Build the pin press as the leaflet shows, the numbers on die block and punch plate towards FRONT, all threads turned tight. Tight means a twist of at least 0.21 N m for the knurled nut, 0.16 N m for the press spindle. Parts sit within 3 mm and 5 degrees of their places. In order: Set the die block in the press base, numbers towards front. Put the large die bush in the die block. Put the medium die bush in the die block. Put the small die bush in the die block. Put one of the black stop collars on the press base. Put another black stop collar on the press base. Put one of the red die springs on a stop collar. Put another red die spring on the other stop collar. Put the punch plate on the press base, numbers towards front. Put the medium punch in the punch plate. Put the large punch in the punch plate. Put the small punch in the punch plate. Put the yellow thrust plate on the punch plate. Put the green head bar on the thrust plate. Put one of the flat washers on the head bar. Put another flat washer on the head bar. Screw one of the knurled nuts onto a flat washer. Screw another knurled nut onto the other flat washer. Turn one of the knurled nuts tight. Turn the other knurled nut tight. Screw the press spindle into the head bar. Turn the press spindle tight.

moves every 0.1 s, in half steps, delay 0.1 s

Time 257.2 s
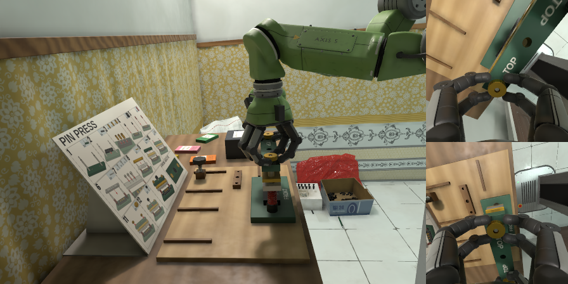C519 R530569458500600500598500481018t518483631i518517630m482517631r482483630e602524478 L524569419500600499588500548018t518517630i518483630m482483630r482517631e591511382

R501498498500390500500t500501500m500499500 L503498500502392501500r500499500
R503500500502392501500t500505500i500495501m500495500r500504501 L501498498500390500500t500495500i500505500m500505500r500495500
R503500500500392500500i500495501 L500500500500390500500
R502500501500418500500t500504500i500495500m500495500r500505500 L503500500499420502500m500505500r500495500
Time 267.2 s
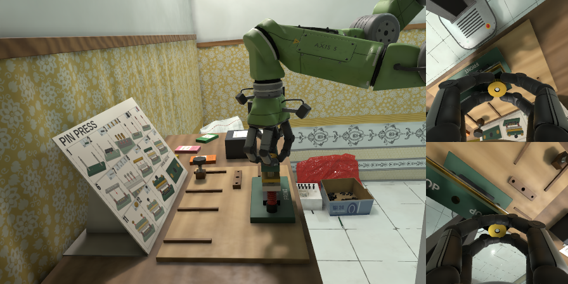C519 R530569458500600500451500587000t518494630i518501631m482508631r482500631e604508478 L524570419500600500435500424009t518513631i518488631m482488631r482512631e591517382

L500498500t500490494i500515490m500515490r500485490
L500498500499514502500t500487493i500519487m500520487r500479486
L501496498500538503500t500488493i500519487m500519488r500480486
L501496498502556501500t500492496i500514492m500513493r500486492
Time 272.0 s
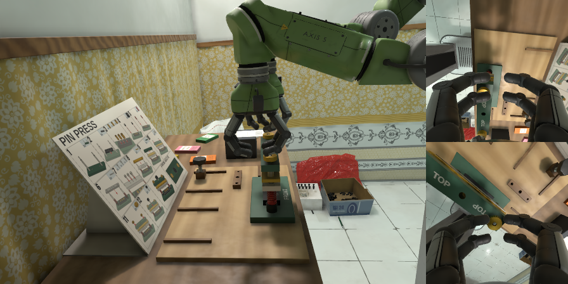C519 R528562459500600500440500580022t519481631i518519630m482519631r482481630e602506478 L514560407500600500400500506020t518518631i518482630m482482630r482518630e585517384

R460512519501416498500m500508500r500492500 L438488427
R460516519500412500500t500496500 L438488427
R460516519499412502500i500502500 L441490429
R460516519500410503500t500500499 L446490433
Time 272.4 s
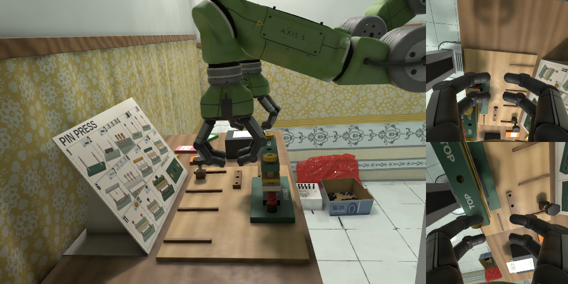C519 R519563463501600500405501531041t519471632i518528631m482528631r482472631e594509477 L500558391501600500400501506020t518518631i518482630m482482630r482518630e574516383

R461518521502410501500 L459498448
R461518521502412501500 L476504466
R461518521499412502500 L489504484
R461516521499412502500
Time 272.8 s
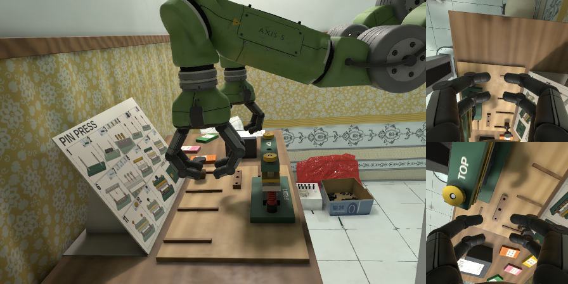C519 R510568468500600500407501464042t519471631i518529631m482529631r482472631e586513477 L491557379501600500400501506020t518518631i518482630m482482630r482518630e565515380

R460516522502412501500
R460516522502410501500
R461518521500410503500
R460518519500412503500
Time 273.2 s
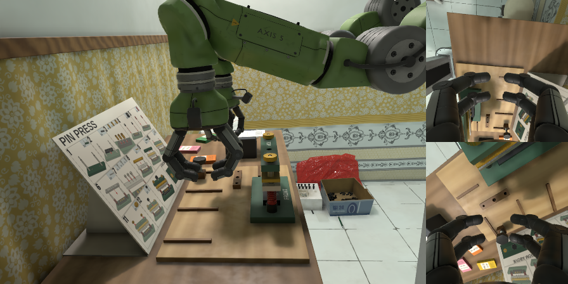C519 R501572472501600500449500414042t519471631i518529631m482529631r482472631e577516477 L490557379500600499400500506020t518518631i518482630m482482630r482518630e565515380

R460516519502412501500
R461516521500412500500
R461518521500412500500
R461518521500410503500
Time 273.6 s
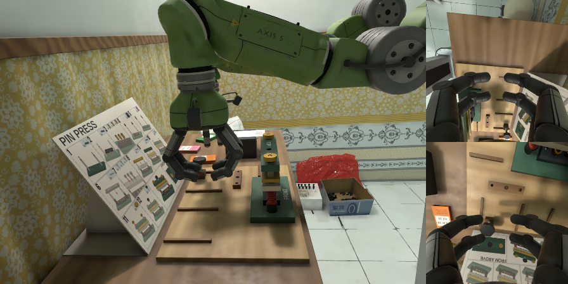C519 R491576477501600500514500401042t519471631i518529631m482529631r482472631e568517478 L490557379500600499400500506020t518518631i518482630m482482630r482518630e565515380

R461522521500412503500
R465528519500420503500
R475532513500442503500
R487530507500466503500
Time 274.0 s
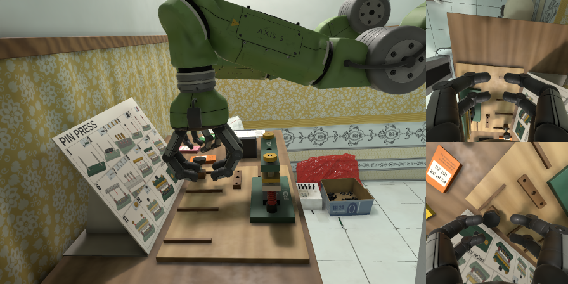C519 R482581481501600500571499429042t519471631i518529631m482529631r482472631e559517480 L490557379500600499400500506020t518518631i518482630m482482630r482518630e565515380

R498520503502484501500
hold
hold
R503498500
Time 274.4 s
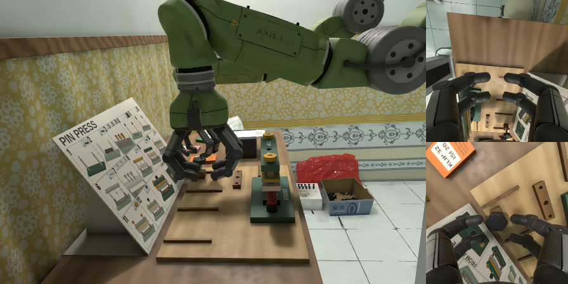C519 R480586482501600500581500442042t519471631i518529631m482529631r482472631e557517480 L490557379500600499400500506020t518518631i518482630m482482630r482518630e565515380

hold
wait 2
L500498503
hold
hold
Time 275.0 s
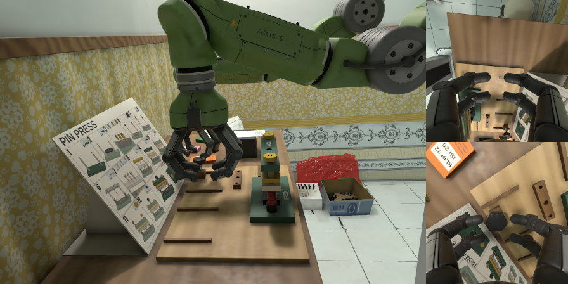C519 R480586482500600501581500441042t519471631i518529631m482529631r482472631e558517480 L490557379500600499400500506020t518518631i518482630m482482630r482518630e565515380

hold
R502512501e496488502
R503526502
R503530502 L503500500
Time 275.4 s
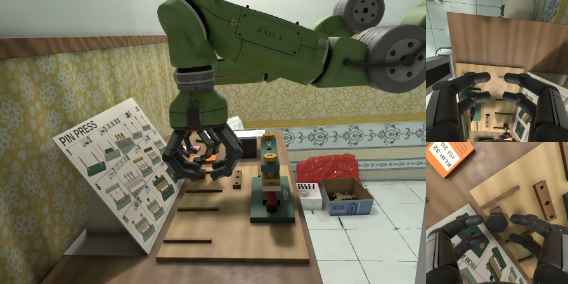C519 R480588482500600501581500441042t519471631i518529631m482529631r482472631e557516480 L490557379500600499400500506020t518518631i518482630m482482630r482518630e565515380

R503526500
R501512498499500502500
R503504500
hold
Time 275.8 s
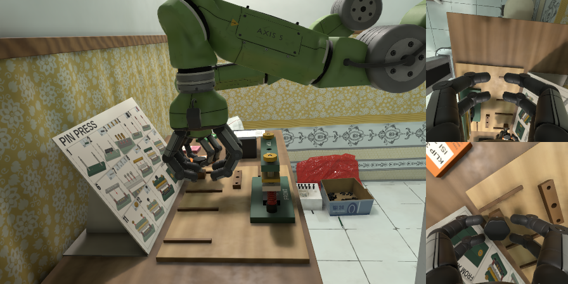C519 R480592482500600500581500441042t519471631i518529631m482529631r482472631e557516480 L490558379500600499400500506020t518518631i518482630m482482630r482518630e565515380

Rt500503500i500497500m500497500r500503500
Rt500509500i500492500m500491500r500508500
Rt500509500i500491500m500491500r500509500
Rt500503498i500494497m500494497r500506497
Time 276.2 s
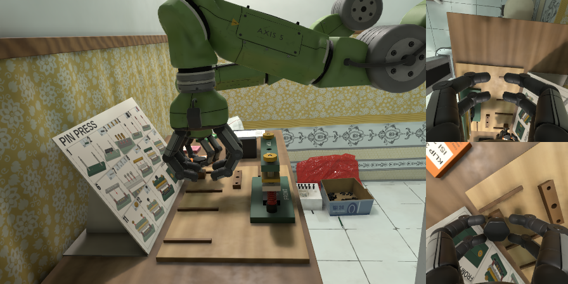C519 R481592482500600500581500441032t519477631i518524631m482524631r482476631e557517480 L490558379500600499400500506020t518518631i518482630m482482630r482518630e565515380

Rt500497500i500499500m500498500r500501500
Rt500495500i500498500
Rt500503498i500491497m500491497r500510497
Rt500511494i500481490m500481490r500519490
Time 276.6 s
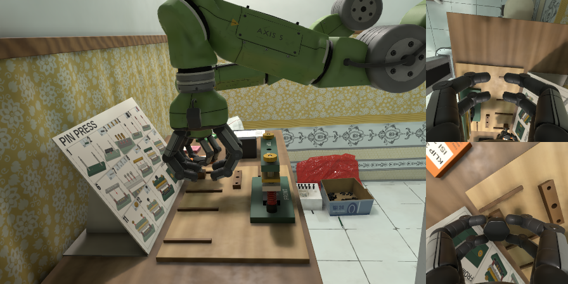C519 R480592482500600500581500441029t519475630i518521630m482520630r482479630e557517480 L490558379500600499400500506020t518518631i518482630m482482630r482518630e565515380

Rt500516492i500477486m500476485r500525485
Rt500512494i500480488m500481488r500522486
Rt500511495i500481490m500483491r500521488
Rt500510495i500483491m500485492r500520489
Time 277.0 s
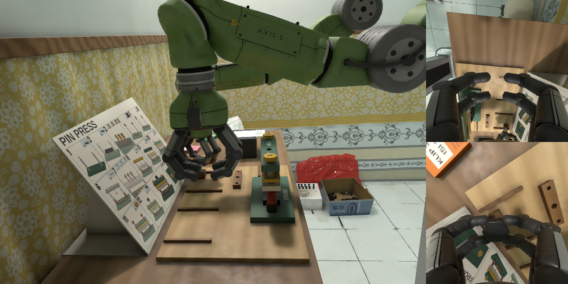C519 R481593482500600500581500441020t519480629i518516628m482515628r482482629e557517480 L490558379500600499400500506020t518518631i518482630m482482630r482518630e565515380

Rt500509496i500484492m500486493r500519490
Rt499508496i500485492m500487493r500517491
Rt499507496i500486493m500488494r500516492
Rt499506497i500487494m500489495r500515493
Rt500506497i500488494m500490495
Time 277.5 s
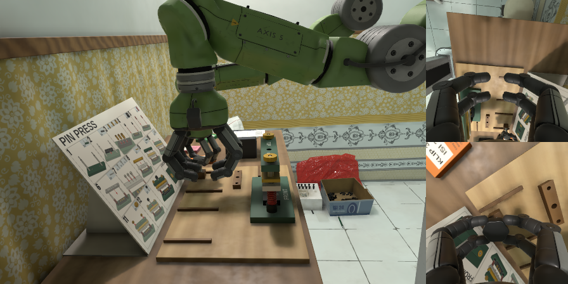C519 R481593482500600500581500441021t518480629i518517628m482515628r482482629e557517480 L490558379500600499400500506020t518518631i518482630m482482630r482518630e565515380

Rm500490495r500514493
hold
R502496501t500506497i500489494m500490495
R502484501i500489495m500491496r500513493
R503472500
R503466500
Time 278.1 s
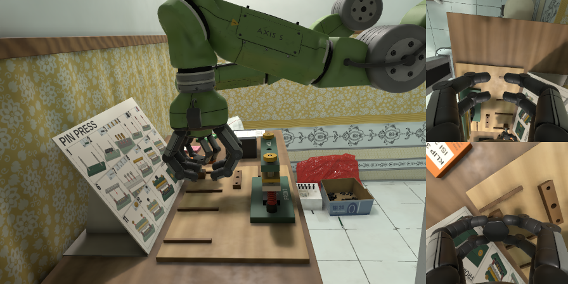C519 R480591482500600500581500441021t518479629i518517629m482515628r482482629e557517480 L490558379500600499400500506020t518518631i518482630m482482630r482518630e565515380

R504464498
R509452495501494498500
R518440483501486498500
R537440465504472498500
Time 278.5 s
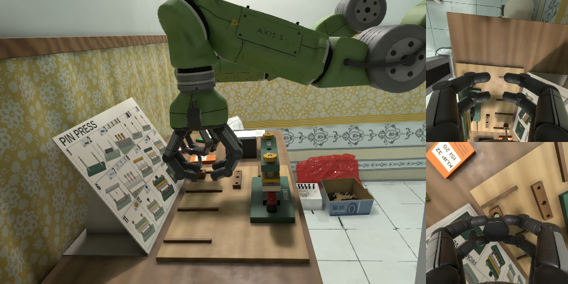C519 R481583482500600500582500443021t518479629i518517629m482516629r482482629e559516480 L490558379500600499400500506020t518518631i518482630m482482630r482518630e565515380

R555444449508460496500
R566452440509450495500
R570458435509446495500
R571464434510446497500
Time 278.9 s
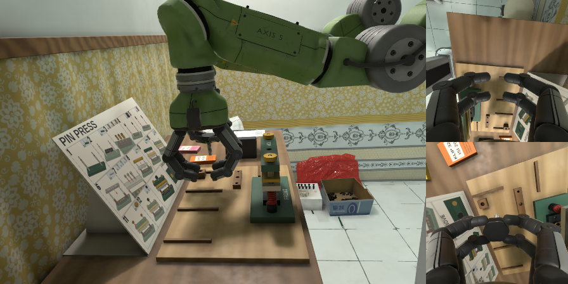C519 R491571472500600506594502467021t518479629i518517629m482516629r482482629e568517475 L490558379500600499400500506020t518518631i518482630m482482630r482518630e565515380

R571466434510446497500 L502498501
R573466435510444497500
R573464435510444497500
R573464435510444500500
